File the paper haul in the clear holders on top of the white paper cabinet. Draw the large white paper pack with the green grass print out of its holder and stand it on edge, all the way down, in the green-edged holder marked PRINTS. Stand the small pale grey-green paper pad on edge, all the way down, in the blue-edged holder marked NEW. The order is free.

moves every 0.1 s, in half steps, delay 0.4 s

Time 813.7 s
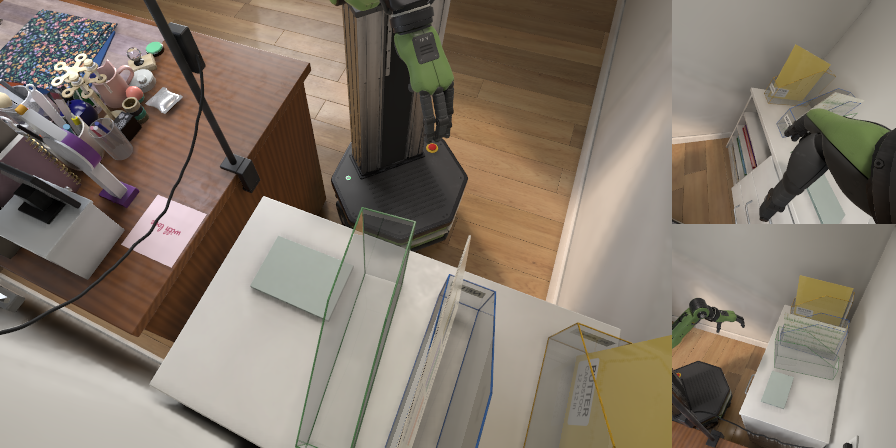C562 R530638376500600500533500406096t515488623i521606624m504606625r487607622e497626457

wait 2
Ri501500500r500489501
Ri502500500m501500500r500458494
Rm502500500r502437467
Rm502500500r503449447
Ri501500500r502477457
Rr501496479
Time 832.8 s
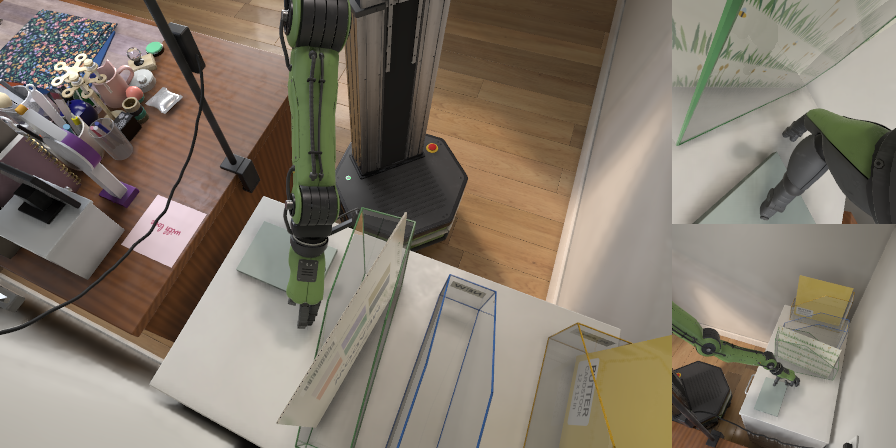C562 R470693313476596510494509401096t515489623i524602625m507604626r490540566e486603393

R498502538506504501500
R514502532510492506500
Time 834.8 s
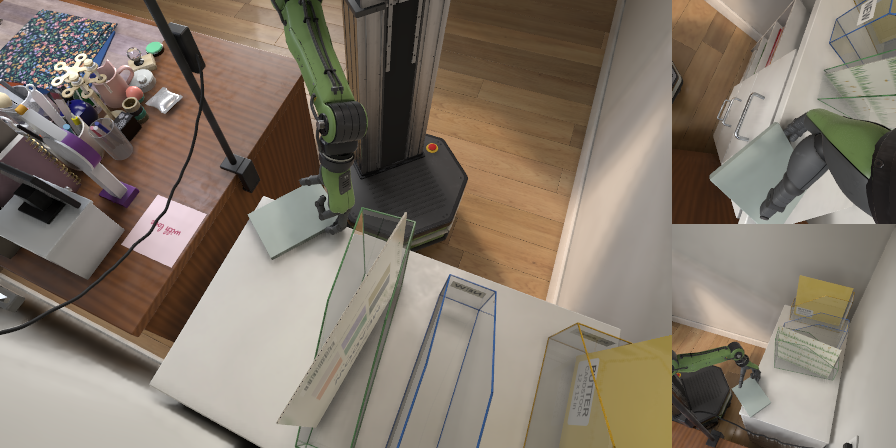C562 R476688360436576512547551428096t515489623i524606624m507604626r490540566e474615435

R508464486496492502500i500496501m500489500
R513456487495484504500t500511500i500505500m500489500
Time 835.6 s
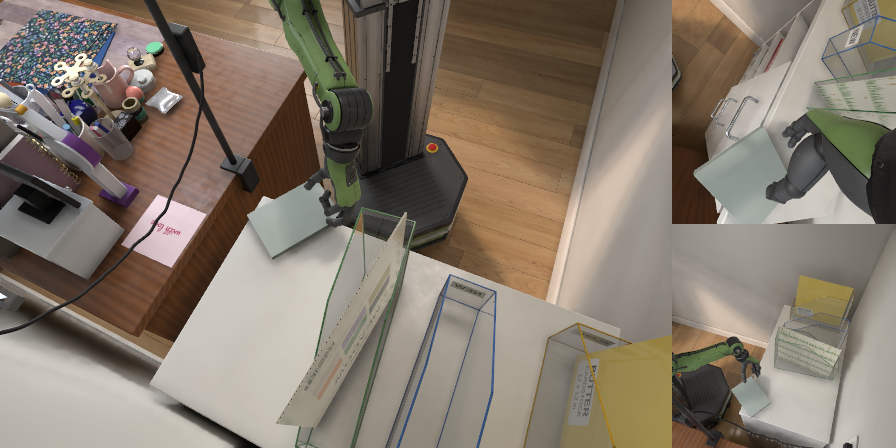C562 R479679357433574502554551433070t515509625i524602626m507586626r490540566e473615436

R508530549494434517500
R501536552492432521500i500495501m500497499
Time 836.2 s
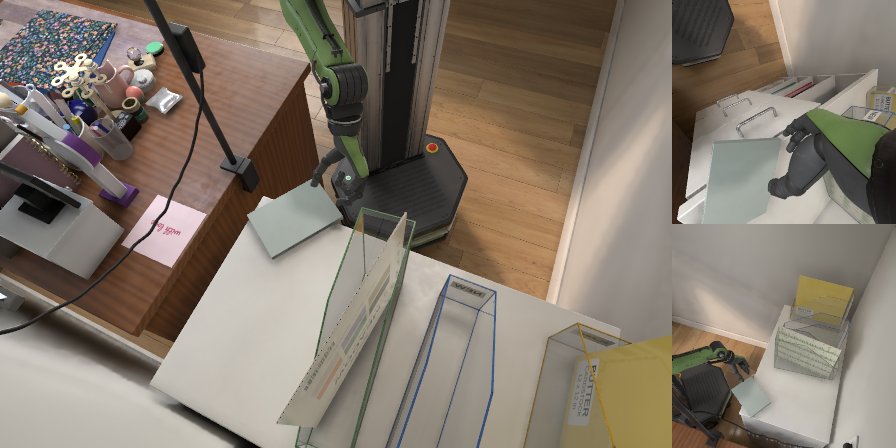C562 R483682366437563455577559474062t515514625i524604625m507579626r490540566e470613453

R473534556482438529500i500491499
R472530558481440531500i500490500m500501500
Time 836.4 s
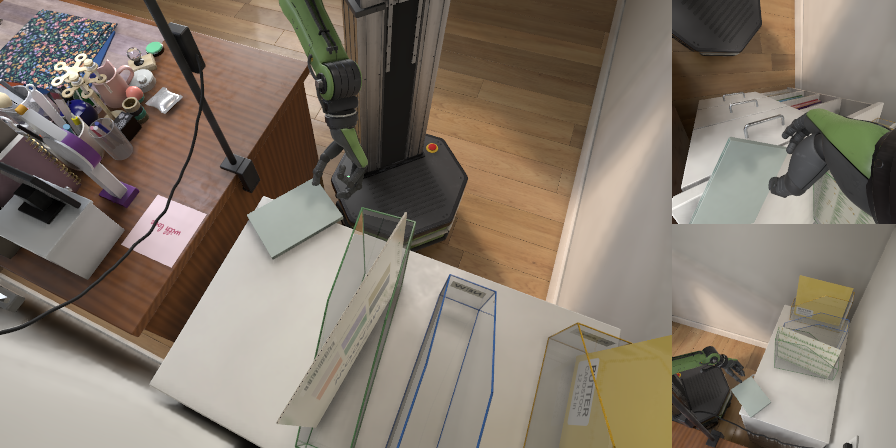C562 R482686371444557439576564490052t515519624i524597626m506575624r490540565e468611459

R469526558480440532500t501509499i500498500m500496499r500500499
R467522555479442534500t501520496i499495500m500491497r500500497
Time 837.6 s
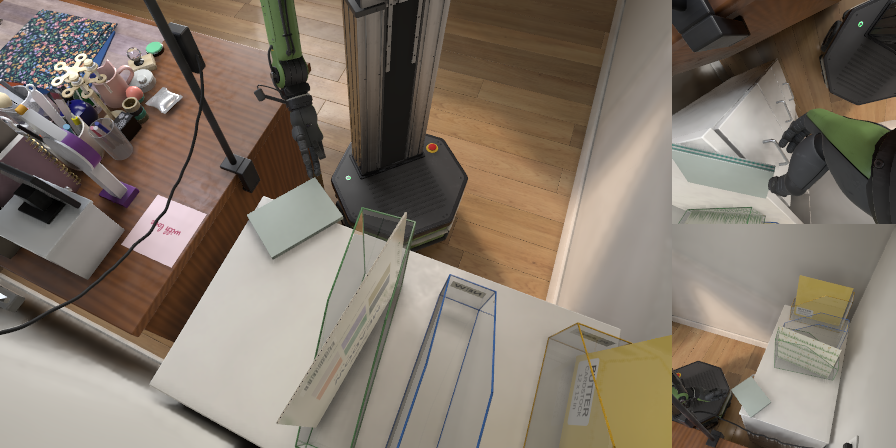C562 R470697391520508402510599511047t515516625i523578626m506578625r490540566e462604471

hold
R498500499500500500500t500505500i500496500m500496500
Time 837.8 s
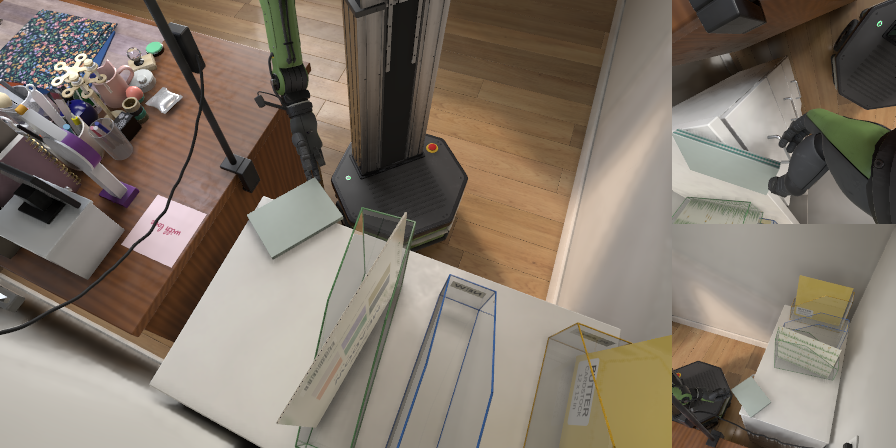C562 R471698387523505403505600506047t515516625i523578626m506578625r490540566e463606468

R490500501498498503500i500495500m500495500
R483500497496496507500t500505500i500495500m500495500
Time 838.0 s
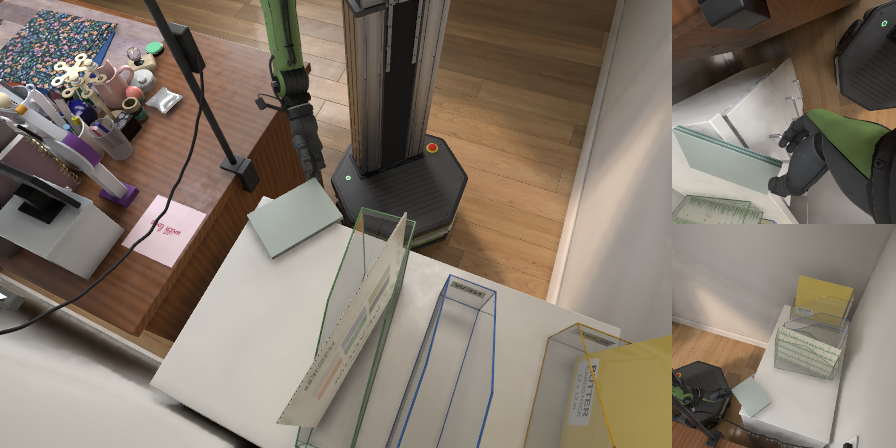C562 R471698386524505403505600506047t515516625i523578626m506578625r490540566e464607466

R492500479496496507500t500505500i500495500m500495500
R507502458495500504500t500505500i500495500m500495500
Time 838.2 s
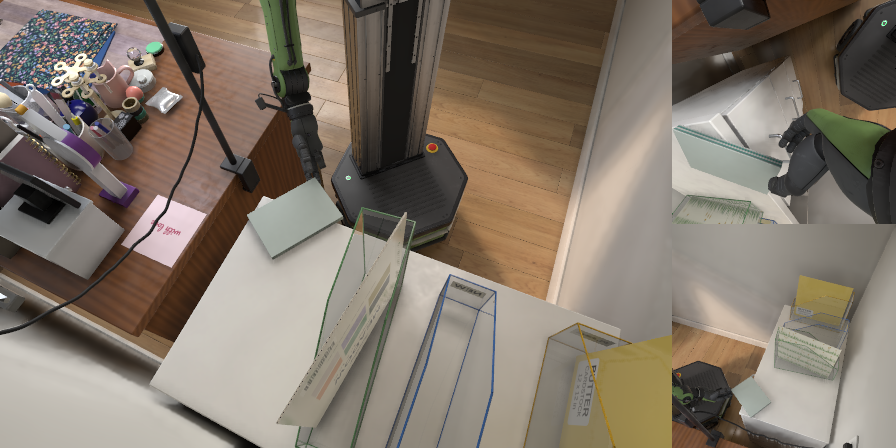C562 R471698386523505403505600506047t515516625i523578626m506578625r490540566e464607466

R522502445496502502500i500494500m500495500
R523502446497502501500t500505500i500494500m500495500
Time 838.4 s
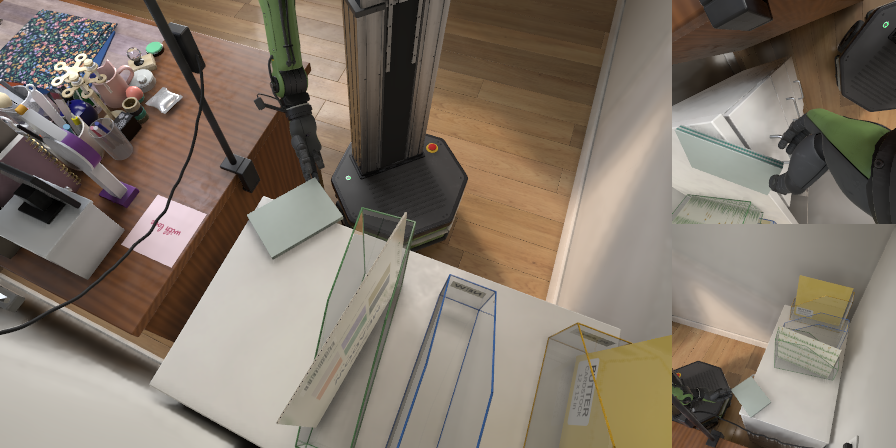C562 R470698386524505403504600506041t515519625i523575626m506575625r490540566e464607466

R520500456497502501500t500505500i500494500m500495500
R513500471t499505500i500494500m500495500
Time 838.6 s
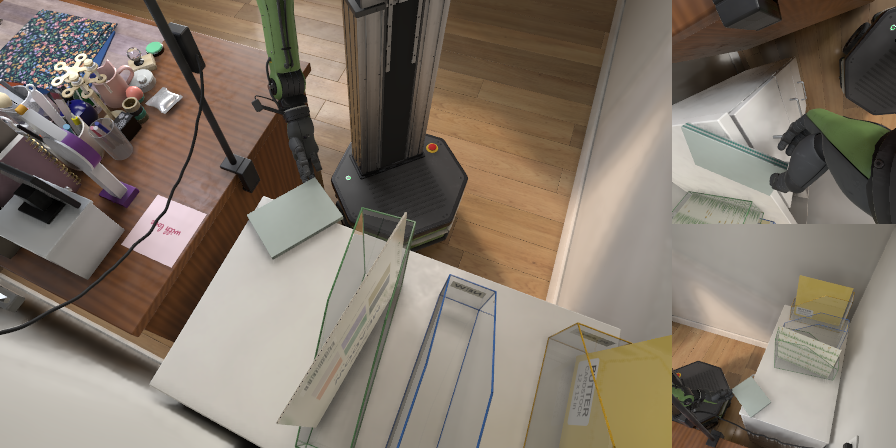C562 R469698384526503403501600504035t515522625i523572626m506572625r490540566e463607465

R508500486t499505500i500494500m500495500
Rt500505500i500494500m500495500
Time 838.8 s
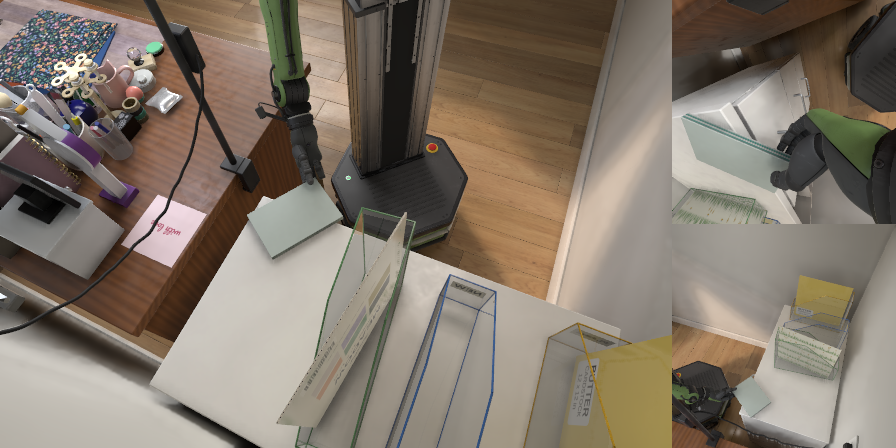C562 R471698378525502403500600502029t516525625i523568626m506568625r490540566e465609462

Rt500505500i500494500m500495500
Rt500505500i500499500m500495500
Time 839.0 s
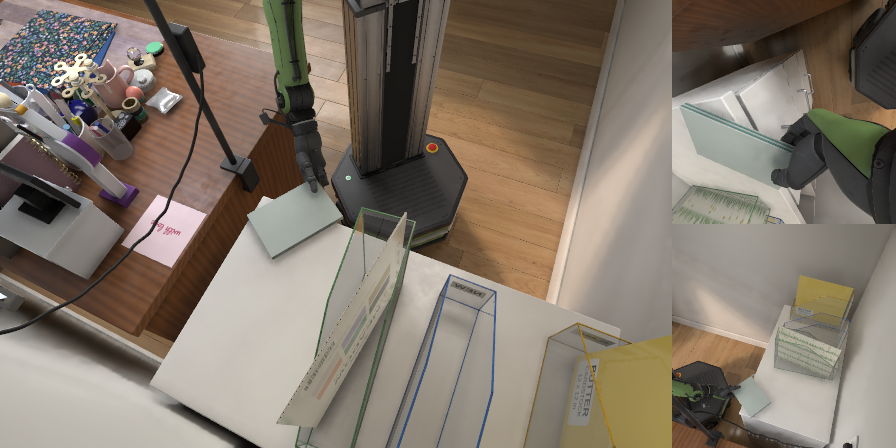C562 R473698374524501403500600501022t516528625i523564626m506565625r490540566e467610459

Rt500506500i500500499m500495500
Rt500506498i499494498m500497499
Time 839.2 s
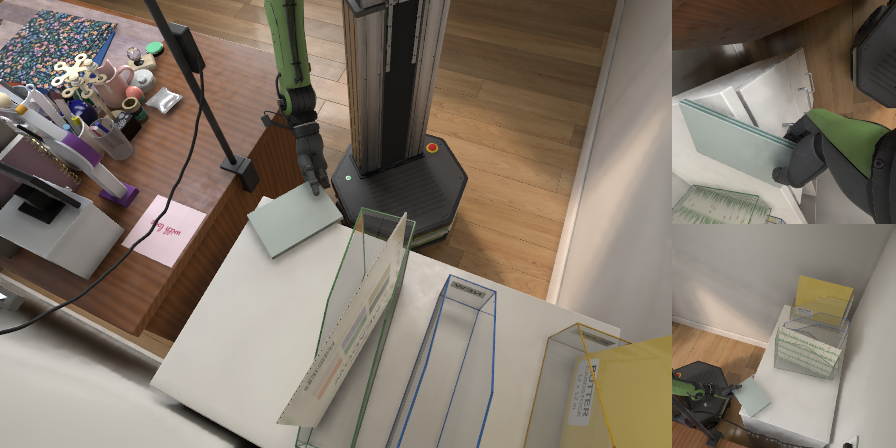C562 R474698373524501403500600501017t515530625i523562626m506563625r490540566e467611458

Rt502517493i498488496m499492495r500500498
Rt503527487i497483494m499486492r500500497
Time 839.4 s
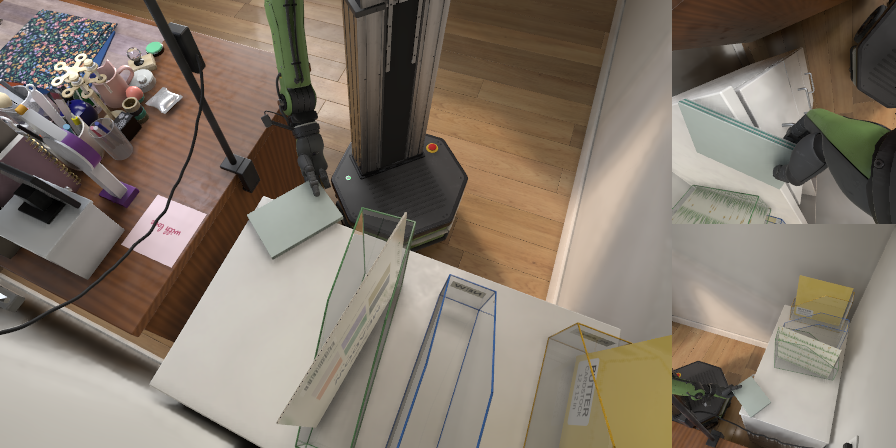C562 R474698373524501403500600501011t515533625i524559626m506560625r490540566e468611458

Rt504531485i497483493m499486492
Rt504530486r500500497
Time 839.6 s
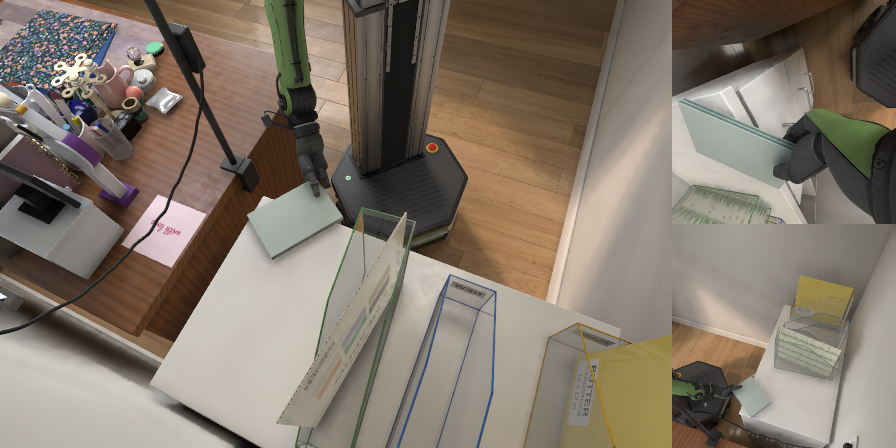C562 R474698373524501403500600501010t515534625i524560626m507559626r490540566e468611458

Rr500500497
hold
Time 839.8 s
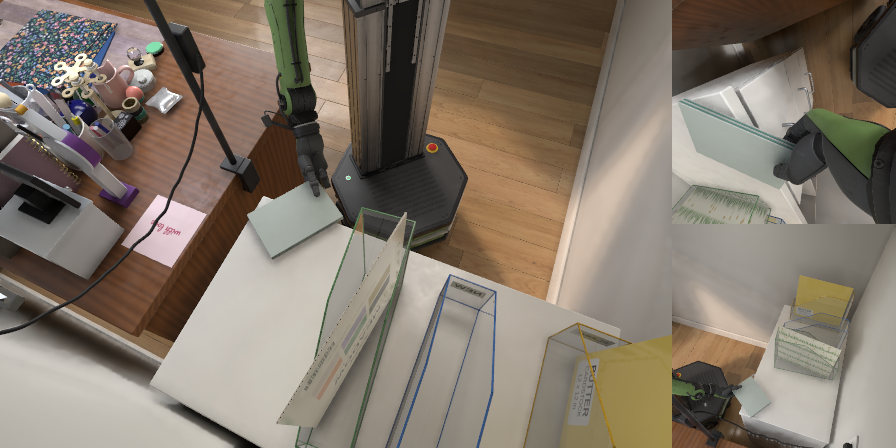C562 R474698373524501403500600501008t515535624i524558626m506558625r490540565e468611458

R499498497498500499500r500500497
R500492493500504496500
R499486490502506489500
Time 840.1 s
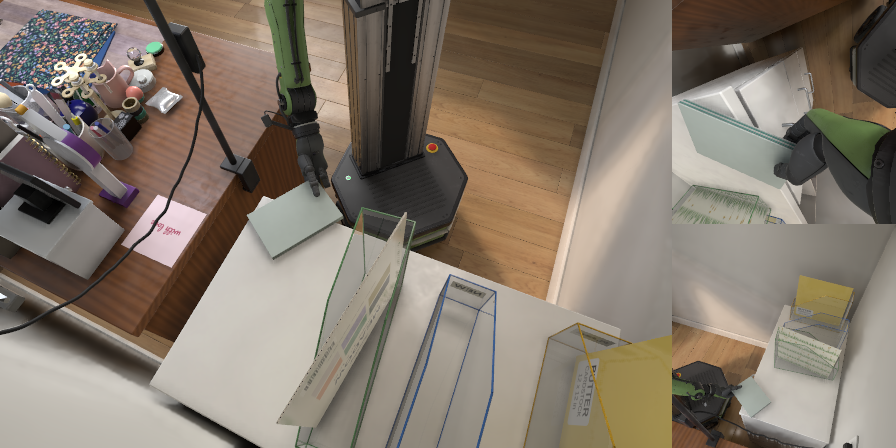C562 R474698373524501403500600501007t515536624i524557626m507558625r490540563e468611458

R500478488502510485500r500501498
R500472484502512478500
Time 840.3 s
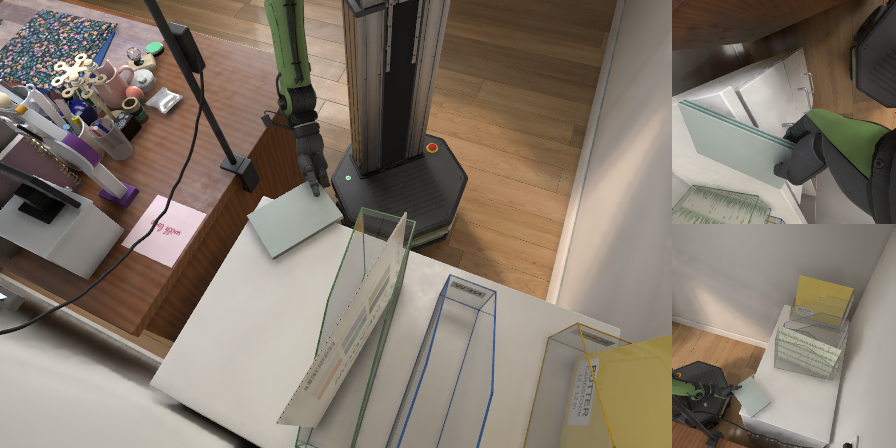C562 R474698373524501403500600501007t515536624i524557626m507558625r490540561e468611458

R502460478503518469500
R503448472504522463500r500501498
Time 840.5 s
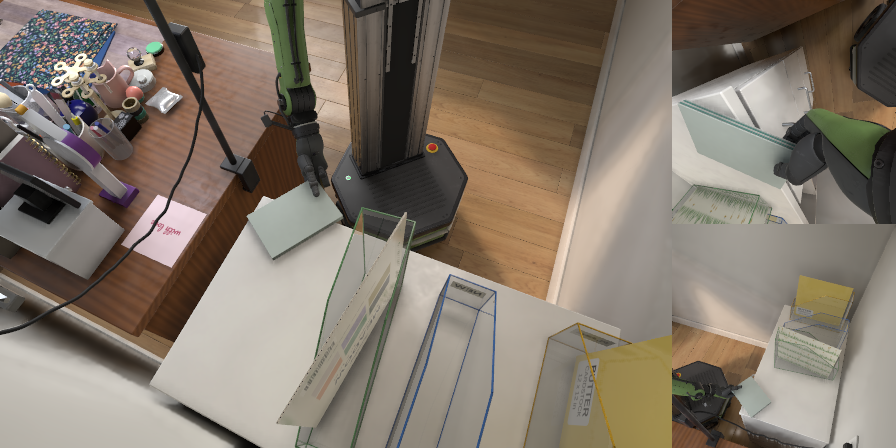C562 R474698372523501403502600501007t515536624i524557626m507558625r490540559e467611458

R504440467505524456500
R505438465506524455500
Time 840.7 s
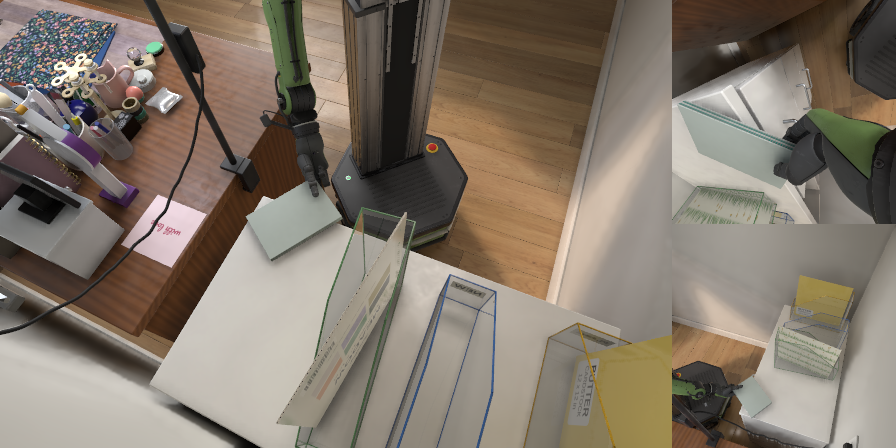C562 R474696371520501402507600502007t515536624i524557625m507558625r490541559e466610459

R509440466506524452500
R512442465506524452500
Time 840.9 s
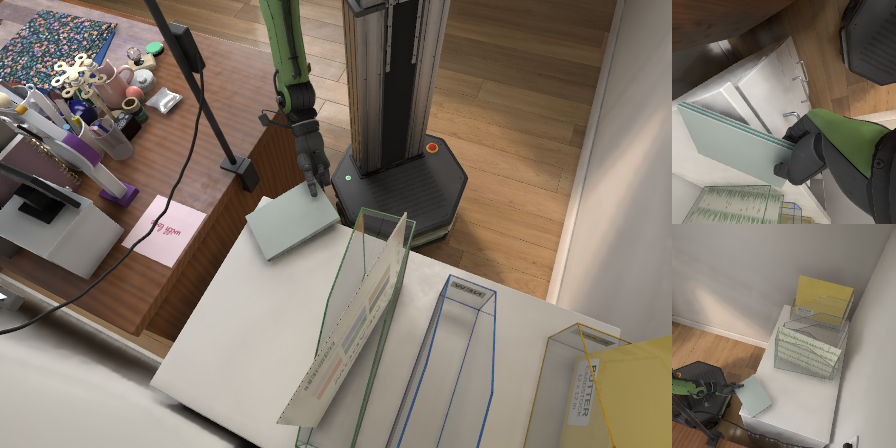C562 R473693370516500401514599503007t515536624i524557625m507558625r490541557e464608460

R514444466506522452500
R515446467504520451500
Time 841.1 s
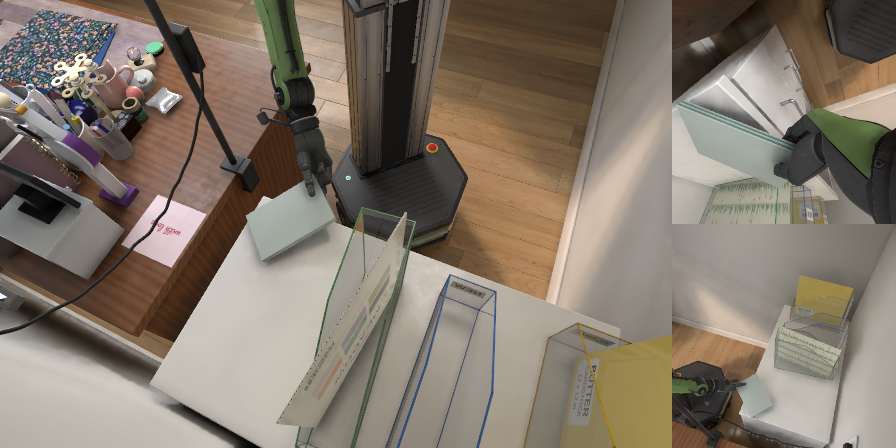C562 R474686366506501400532595503007t515536624i524557625m507558625r490542556e460606461

R517450468505520449500
R518454466505518449500
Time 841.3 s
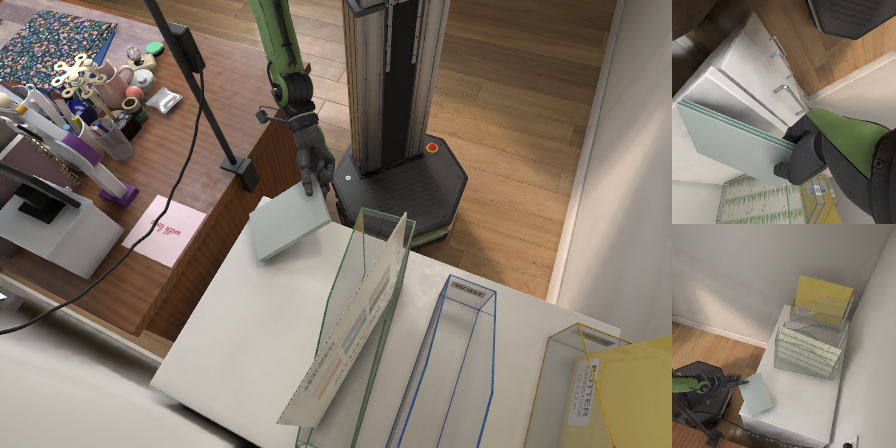C562 R474680362497504400547588502007t515536624i524557625m507558625r490542556e456604461

R522454464505518449500
R524452461505516449500
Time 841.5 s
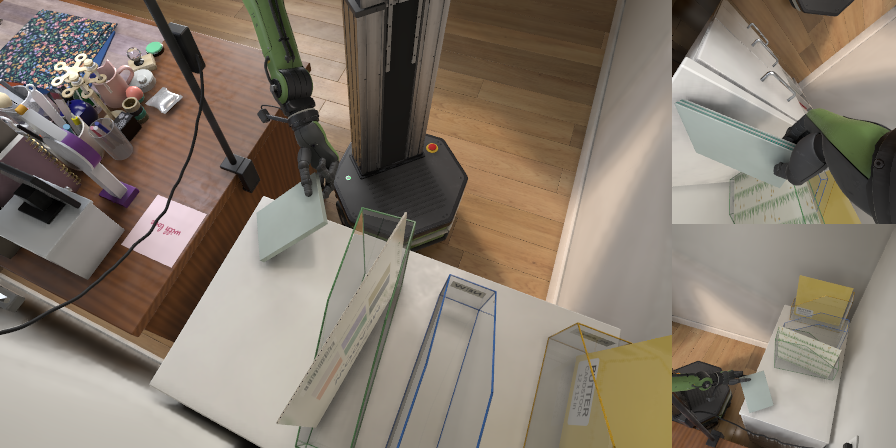C562 R475674359490507401562579500007t515536624i524557625m507558625r490542556e453602460

R527440456506514452500
R528430449507512458500
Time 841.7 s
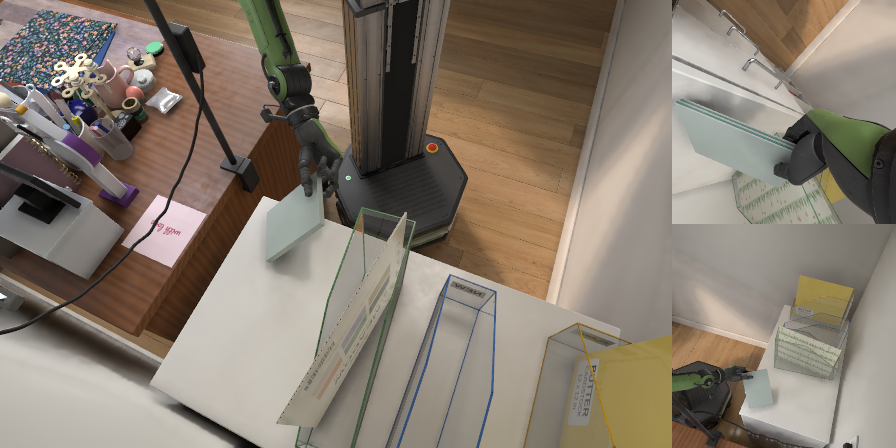C562 R476669356485512402574567496007t515536624i524557625m507558625r490542556e451600458

R525428452506508471500
R519438460503506483500
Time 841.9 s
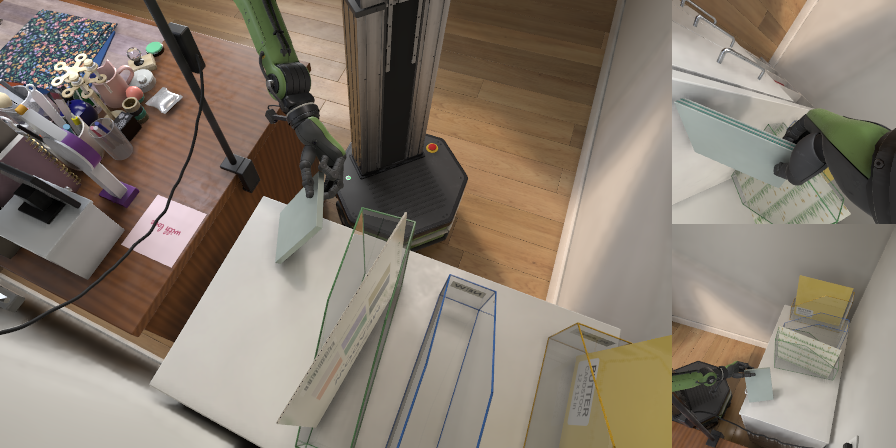C562 R478665352481517403585553493007t515536624i524557625m507558625r490542556e449599456

R512464477
R505486491
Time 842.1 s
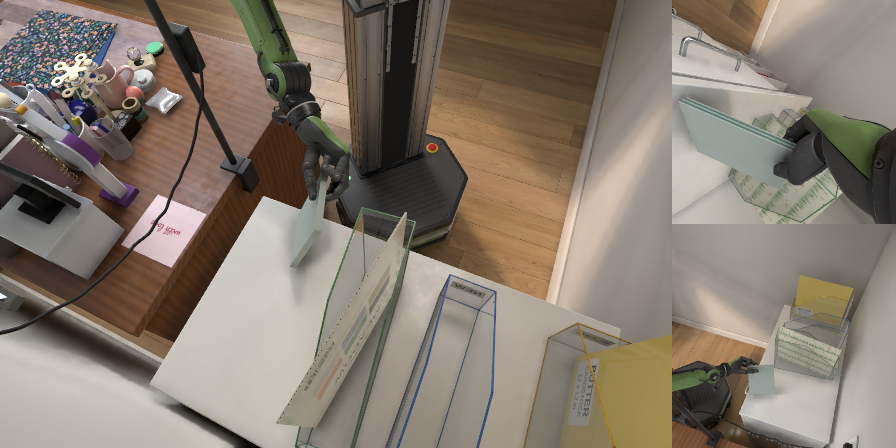C562 R481659348480523405592537489007t516536624i524557625m507558625r490542556e447598453

hold
hold
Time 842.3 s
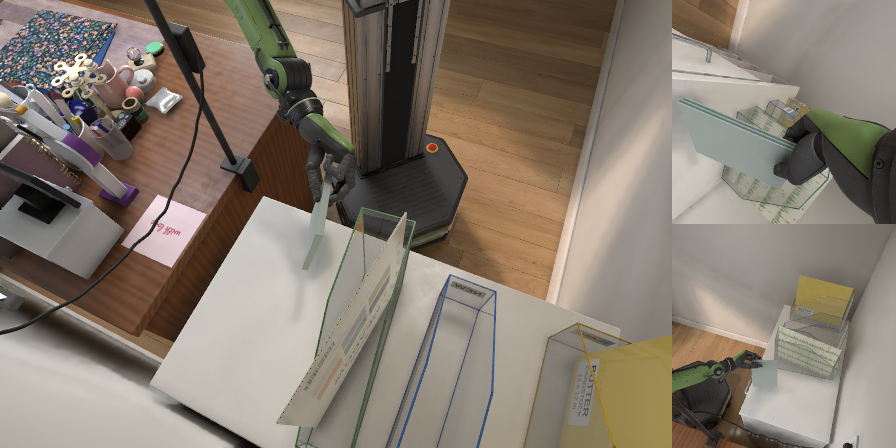C562 R484652343480528406596526487007t516536624i524557626m507558625r490542556e444596449

R507474488501502498500
R516446474503504499500
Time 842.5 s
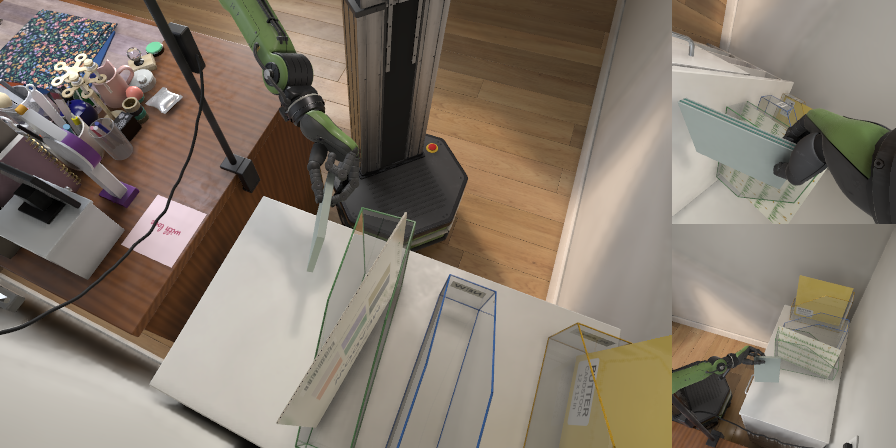C562 R485648340479530407596524486007t516536624i524557626m507558625r490542556e443595447

R523418462503508499500
R526406462502514501500
